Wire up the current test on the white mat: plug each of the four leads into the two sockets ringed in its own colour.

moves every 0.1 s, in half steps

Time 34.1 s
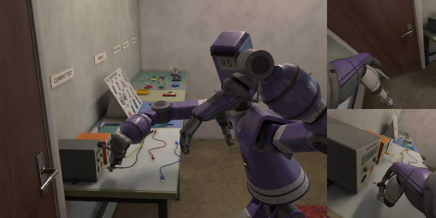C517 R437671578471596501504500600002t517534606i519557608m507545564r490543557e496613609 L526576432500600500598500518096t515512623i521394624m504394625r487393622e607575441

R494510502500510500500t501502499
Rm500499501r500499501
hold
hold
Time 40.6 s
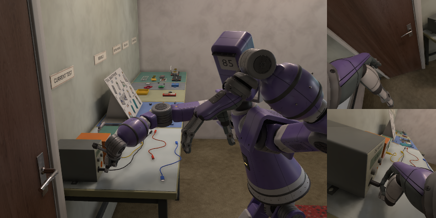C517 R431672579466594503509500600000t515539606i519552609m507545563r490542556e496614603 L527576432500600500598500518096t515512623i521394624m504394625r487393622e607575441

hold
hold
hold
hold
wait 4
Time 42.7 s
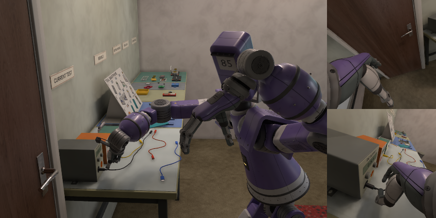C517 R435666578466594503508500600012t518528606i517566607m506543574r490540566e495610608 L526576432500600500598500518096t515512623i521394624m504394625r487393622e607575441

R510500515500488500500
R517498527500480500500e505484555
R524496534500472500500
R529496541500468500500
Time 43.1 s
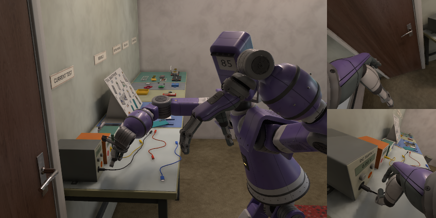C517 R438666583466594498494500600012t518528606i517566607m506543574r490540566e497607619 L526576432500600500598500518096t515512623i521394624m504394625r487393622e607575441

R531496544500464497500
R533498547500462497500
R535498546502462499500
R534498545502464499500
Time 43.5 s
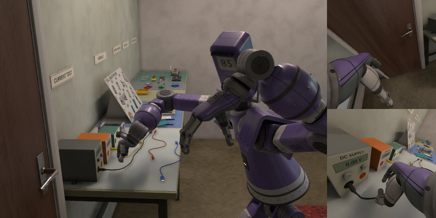C517 R445665592468594490468499595012t518528606i517566607m506543574r490540566e503605638 L526576432500600500598500518096t515512623i521394624m504394625r487393622e607575441

R532498546502464499500
R532498546500462497500
R533498547500462497500
R533500547500462500500
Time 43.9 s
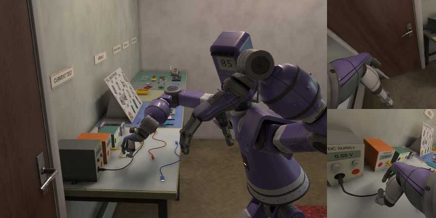C517 R453665602473595482443499582012t518528606i517566607m506543574r490540566e513604655 L526576432500600500598500518096t515512623i521394624m504394625r487393622e607575441

R532498546500464500500
R531500544502464499500
R531502544502462499500
R532502546500462497500
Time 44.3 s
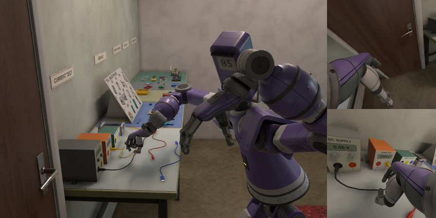C517 R460665611479595477423499564012t518528606i517566607m506543574r490540566e529605669 L526576432500600500598500518096t515512623i521394624m504394625r487393622e607575441

R532504546499462498500
R531506544500464500500
R533510543502462499500
R531510544502462499500
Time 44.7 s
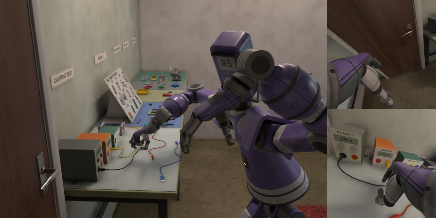C517 R467666620487595472408499540012t518528606i517566607m506543574r490540566e547608679 L526576432500600500598500518096t515512623i521394624m504394625r487393622e607575441

R531512544502462499500
R530514542500464497500
R530518542500464497500
R529520541500462500500e556510507
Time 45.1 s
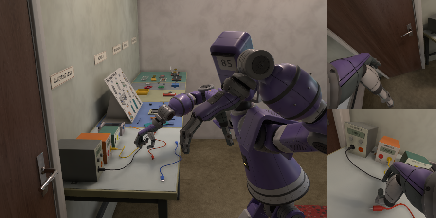C517 R474669629496595470401500514012t518528606i517566607m506543574r490540566e561610682 L526576432500600500598500518096t515512623i521394624m504394625r487393622e607575441

R529520541500462500500e548512505
R527518538502466499500
R524516534502468499500
R517512525500476500500
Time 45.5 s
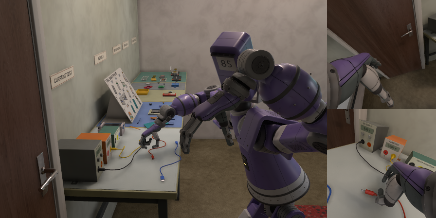C517 R480673637504596471401501489012t518528606i517566607m506543574r490540566e569611683 L526576432500600500598500518096t515512623i521394624m504394625r487393622e607575441

R510508515501484502500
R506504508
R502502503500496500500
hold
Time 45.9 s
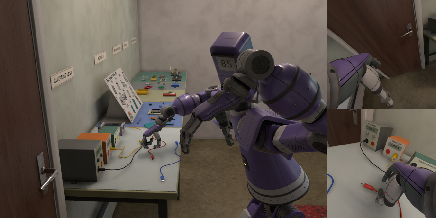C517 R481674639505596471402500482012t518528606i517566607m506543574r490540566e570611683 L526576432500600500598500518096t515512623i521394624m504394625r487393622e607575441

hold
R502508486
R506518471
R508530460
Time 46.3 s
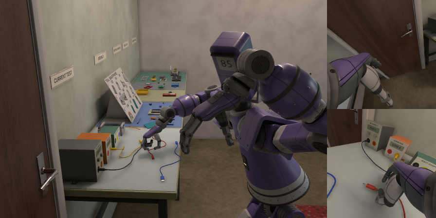C517 R482676636505596471402500482012t518528606i517566607m506543574r490540566e569611683 L526576432500600500598500518096t515512623i521394624m504394625r487393622e607575441

R509538457
R507538468
R505532482
R501518494
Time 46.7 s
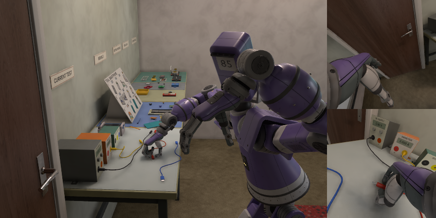C517 R483683630505596471402500482012t518528606i517566607m506543574r490540566e565611683 L526576432500600500598500518096t515512623i521394624m504394625r487393622e607575441

R500508500
hold
Rt500502501i500498501
Rt500504501i501495501
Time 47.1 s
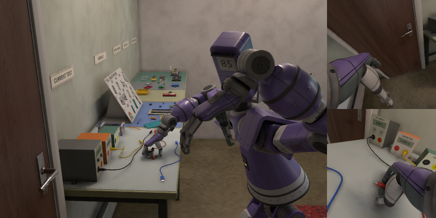C517 R483684630505596471402500482012t518528606i517566608m506543574r490540566e565611683 L526576432500600500598500518096t515512623i521394624m504394625r487393622e607575441

hold
Rt500505500i501495500
Ri500494500
Ri500494500
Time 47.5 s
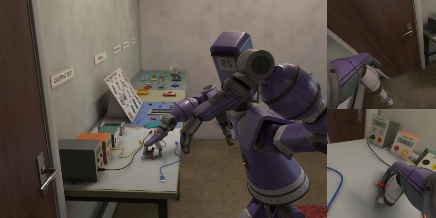C517 R483683630505596471402500482007t518530607i518560608m506543574r490540566e565611683 L526576432500600500598500518096t515512623i521394624m504394625r487393622e607575441

Ri500494500
Rt500503500i501494500
Rt500500499i501498498
Rt500503498i501496497m500500498r500500498
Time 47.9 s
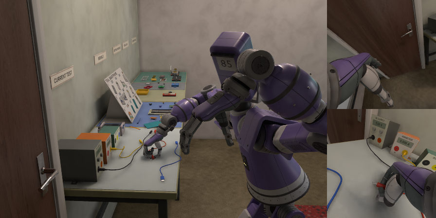C517 R483683630505596471402499482003t518532607i519557609m506543574r490540566e565611683 L526576432500600500598500518096t515512623i521394624m504394625r487393622e607575441

Rt500506496i501493495m500500497r500500497
Rm500500497r500500497
Rt500506498i501492497m500500497r500500497
Rm500500497r500500497
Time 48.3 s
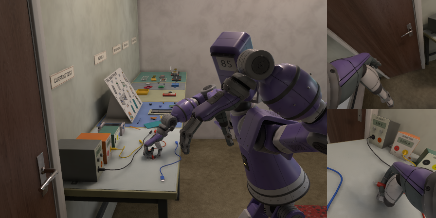C517 R483684630505596471402499482001t518534605i519556607m506544570r490540562e565611683 L526576432500600500598500518096t515512623i521394624m504394625r487393622e607575441

Rm500500497r500500497
hold
Rt500506497m500500497r500501497
R503500500
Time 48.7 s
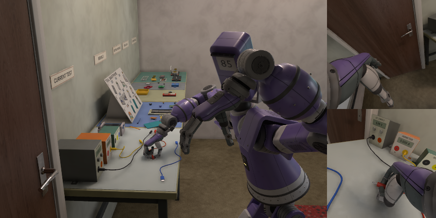C517 R483684630505596471402499482001t518534606i519556608m506544567r490541559e565611683 L526576432500600500598500518096t515512623i521394624m504394625r487393622e607575441

R503488500m500500497r500501498
R500476497500502497500
R495468486500512497500t500503498i501494496m500501498r500501498
R492466471499522498500t500501499i501496498r500501499
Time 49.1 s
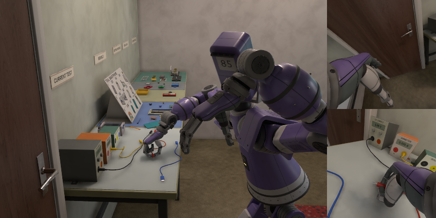C517 R483680629505596471401501485001t518534606i518556608m506544564r490542557e566610683 L526576432500600500598500518096t515512623i521394624m504394625r487393622e607575441

R488472459499532498500m500501500r500501500
R485476452499536498500t500502499i501495497
R484478450499538498500t500503498i501494496
R484478450497538500500t500504498i501493496m500500499
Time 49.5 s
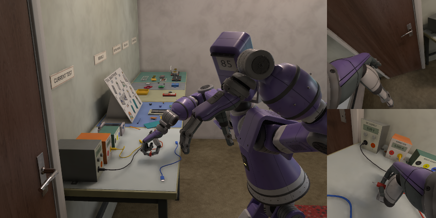C517 R480674619499595470400502509002t518534606i518557608m506545564r490543557e559610682 L526576432500600500598500518096t515512623i521394624m504394625r487393622e607575441

R484478450497540500500t501505497r500500499
R487480450497540500500t501506497i502492496
R486480449499540498500e412480469
R486480449498540497500
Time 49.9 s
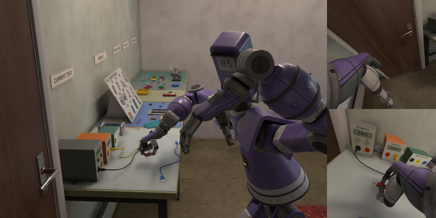C517 R477670609491595470407503537001t518534606i519556608m506545563r490543556e543608677 L526576432500600500598500518096t515512623i521394624m504394625r487393622e607575441

R484478450498540497500
R485482452498538497500
R477482457499538498500
R470486465499538498500
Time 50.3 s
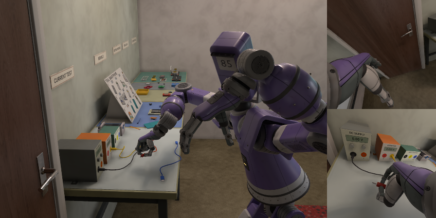C517 R472665599484595472422505562001t518534606i520556608m506545563r490543556e525603666 L526576432500600500598500518096t515512623i521394624m504394625r487393622e607575441

R461490476498538497500
R452492485498540497500
R449494490499540498500
R446496489499538498500
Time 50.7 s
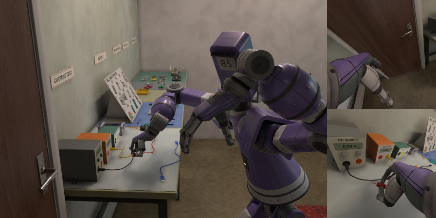C517 R464663595479595475440507579001t518534606i520556608m506545563r490543556e513602655 L526576432500600500598500518096t515512623i521394624m504394625r487393622e607575441

R444500490499538498500
R445502492499538498500
R447506491499538498500e466502445
R450512491497538500500e467500440
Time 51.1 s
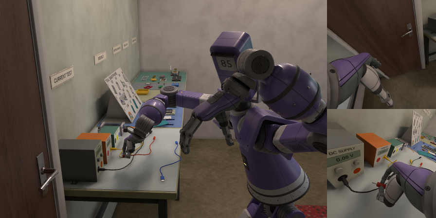C517 R453664593474595481465509593001t518534606i520556608m506545563r490543556e505602643 L526576432500600500598500518096t515512623i521394624m504394625r487393622e607575441

R454520491500538500500e471510442
R455526492500538500500
R460532492499536498500
R464528494497532500500
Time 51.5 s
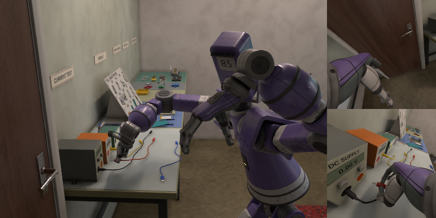C517 R442669592471595489495510599001t518534606i520556608m506545563r490543556e499606630 L526576432500600500598500518096t515512623i521394624m504394625r487393622e607575441

R475522496500524500500
R484514499500516500500
R493508500t501504498
R497502500t501502499i500495497
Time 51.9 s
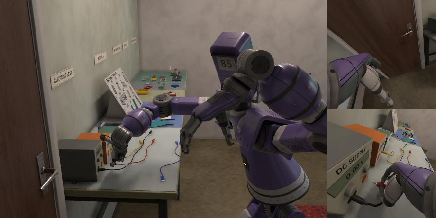C517 R438673591470595492508511599001t518534606i520556608m506545563r490543556e498609624 L526576432500600500598500518096t515512623i521394624m504394625r487393622e607575441

Rt501501500m500500501r500500501
Ri500496498
Rm500500502
Rr500500501
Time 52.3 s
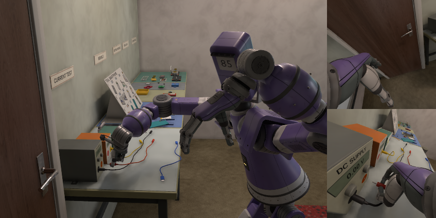C517 R438673591470595492508511599002t519533607i519556608m506545564r490543557e498609624 L526576432500600500598500518096t515512623i521394624m504394625r487393622e607575441

R498500501
R490500502499502498500
R480500502499502496500
R474502501499502496500
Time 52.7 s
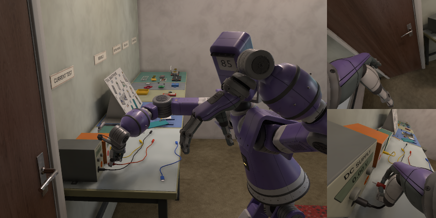C517 R436673592471596492509511599002t519533607i519556608m506545565r490543557e497609622 L526576432500600500598500518096t515512623i521394624m504394625r487393622e607575441

R474502501500502497500
R481502501500502497500
R487500499
R488500501
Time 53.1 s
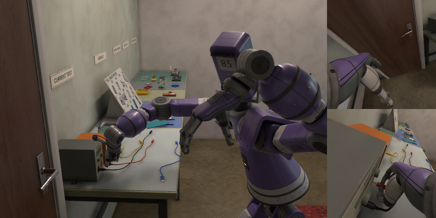C517 R431673592474596492510511599002t519533607i519556608m506545565r490543557e496609618 L526576432500600500598500518096t515512623i521394624m504394625r487393622e607575441

R490500500
hold
hold
Rt500503498i500495498
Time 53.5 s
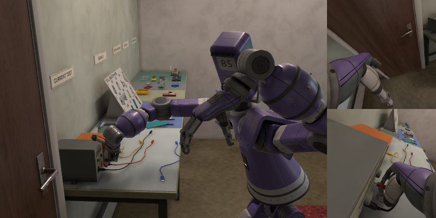C517 R430673592473596492510511599002t519533607i519556608m506545565r490543557e496610617 L526576432500600500598500518096t515512623i521394624m504394625r487393622e607575441

Rt501504497i501494497m500500499
R498500501t501507496i501492495
R496500501t502513493i503486491m500499500
R491500501t503520488i505480485
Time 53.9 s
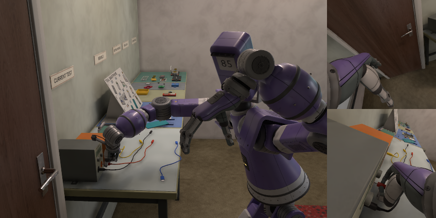C517 R430673592473596492510511599001t519534606i519556608m506544564r490543557e496610617 L526576432500600500598500518096t515512623i521394624m504394625r487393622e607575441

R488500501t503522487i505479484r500500499
R488500501t503523486i505478484m500501499
Ri505478485
R493502500
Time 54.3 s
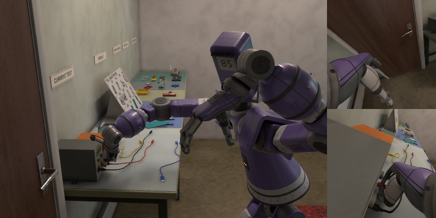C517 R429673592473596493510511599000t518535606i519555608m506545564r490543556e496610616 L526576432500600500598500518096t515512623i521394624m504394625r487393622e607575441

Ri505478484m500500499
hold
Rt503517490i504482488
R497500500t501506497i501493497
R500500500t500499500i500499500m500500501
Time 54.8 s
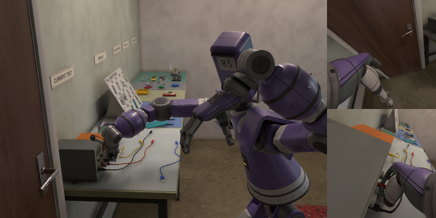C517 R429673592473596493510511599000t518535606i519556608m506545563r490543556e496610616 L526576432500600500598500518096t515512623i521394624m504394625r487393622e607575441

Rt500499500i500501500
Rt500498500i500501499
Rt500498500i500501499
Rt500495501i499505499m500500501r500499501
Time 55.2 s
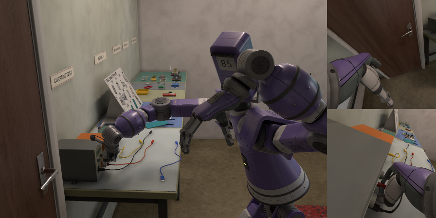C517 R429673592473596492510511599004t518532606i518558608m506545564r490543556e496610616 L526576432500600500598500518096t515512623i521394624m504394625r487393622e607575441

Rt500495500i499506499m500499505r500499505
R503500500t500498500m500500506r500498506
R514498500501500504500t500502500i500501500m500500506r500498506
R525498497500500510500m500500505r500499505
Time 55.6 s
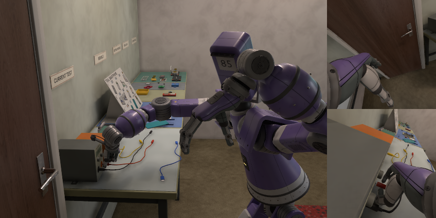C517 R430673592472596493510511599010t518529606i518564608m506544570r490540563e496610617 L526576432500600500598500518096t515512623i521394624m504394625r487393622e607575441

R530498498501498512500m500499504
R529498496501498512500m500500502
R518498497m500500501
Rm500500501
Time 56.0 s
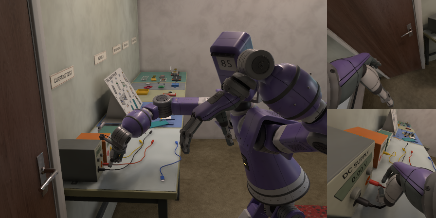C517 R435672591465593493508511599008t518531607i518564608m506544573r490540566e497609623 L526576432500600500598500518096t515512623i521394624m504394625r487393622e607575441

hold
Rt500502500i500497500
Rt500505500i501495500
Ri501495500
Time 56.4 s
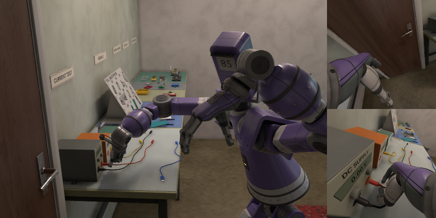C517 R435672591465593493508511599006t518532607i518562608m506543574r490540566e497609623 L526576432500600500598500518096t515512623i521394624m504394625r487393622e607575441

Ri501495500
Ri500495500
Rt500501500i500495500
Rt500502500i500495500
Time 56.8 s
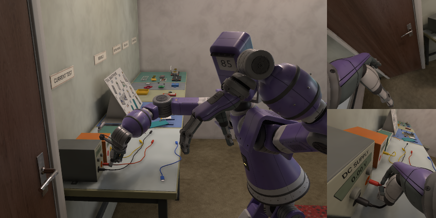C517 R435672591465593493508511599000t518536607i519555608m506543574r490540566e497609623 L526576432500600500598500518096t515512623i521394624m504394625r487393622e607575441

Rt500503500
Rt500503500i500499500
Rt500505499i500500499
R498500501t500506499
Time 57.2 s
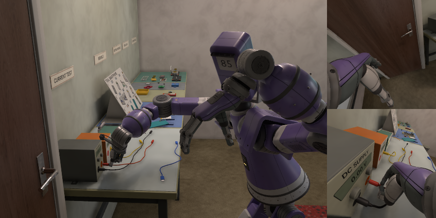C517 R435672591465593493508511599000t517538607i519554609m506544574r490540566e497609623 L526576432500600500598500518096t515512623i521394624m504394625r487393622e607575441

hold
R497500500t500506499
R493500500t502509494i502490494m500500499r500500499
R487500499t503517487i504482487m500500497r500500497
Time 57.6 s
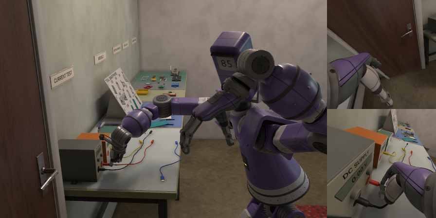C517 R435672591465594493509511599000t517541607i518556609m506544574r490540566e497609623 L526576432500600500598500518096t515512623i521394624m504394625r487393622e607575441

R483498500t505523481i506476481
R477498499501500502500m500500497r500500497
R473498500m500500497r500500497
R470498502m500500497
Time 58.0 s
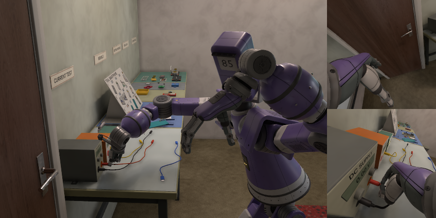C517 R433672591465594493509510599000t517542607i519556609m507544570r490540561e497609621 L527576432500600500598500518096t515512623i521394624m504394625r487393622e607575441

R477500502m500500497r500500497
Rm500500497
Rm500500497r500501497
hold
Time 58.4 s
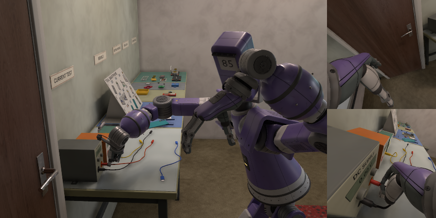C517 R432672591465594493509510599000t516542606i518556609m507544566r490541558e497609620 L527576432500600500598500518096t515512623i521394624m504394625r487393622e607575441

R482500503t506522483i506476482m500500498
R491500501t504515489i504483488m500500501r500500502
R503500500t503500497i501498495m500500506r500499506
R507500500t502489501i499509499m499501507r500500507
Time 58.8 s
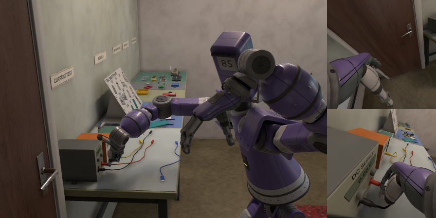C517 R433672591465593493509510599000t516541606i519556608m507544567r490541560e497609621 L526576432500600500598500518096t515512623i521394624m504394625r487393622e607575441

R507498500t502486502i499511500m500500506r500499506
R509486499t500486503m500499504
R512474499t499495499i499503500m500500502r500500502
R512470499m500500501
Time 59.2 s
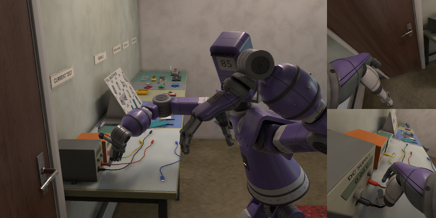C517 R435669591465593493508510599013t518527608i517566608m506543574r490540566e497607623 L526576432500600500598500518096t515512623i521394624m504394625r487393622e607575441

R509472499
R504482499t500501500
hold
hold
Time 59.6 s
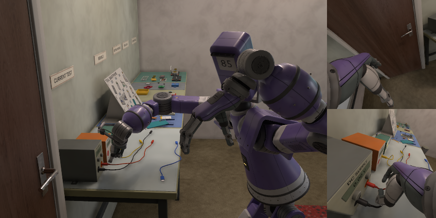C517 R436666591465593493508511599012t517528607i517566608m506543574r490540566e498605624 L526576432500600500598500518096t515512623i521394624m504394625r487393622e607575441

hold
Lm500501500
Li498500500m500515500r500508501
Li496500500m500547485r500538496
Li495500500m501554465r502562471
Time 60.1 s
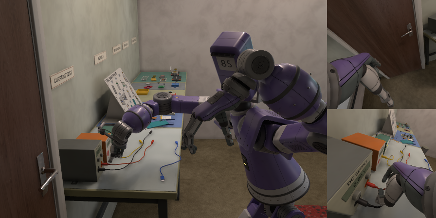C517 R436666591465593493509510599012t517528607i517566608m506543574r490540566e498606624 L526576432500600500598500518092t515512623i519394624m504416623r487408623e607575441

Lm502540454r502552451
Li498500500m502516466r503524452
hold
Lm501501495
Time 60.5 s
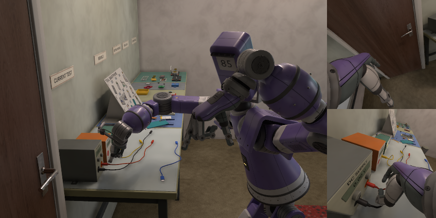C517 R436666591465593493509510599012t517528607i517566608m506543574r490540566e498606624 L526576432500600500598500518072t515512623i515395624m506456576r490460569e607575441

hold
R504498502500498500500 L500508500t500495501i500505501r500500499
R507496507500492500500 L500524500503498500500t500489502i500511502
R512492516500486500500 L500548500506496501500t500488501i500512501
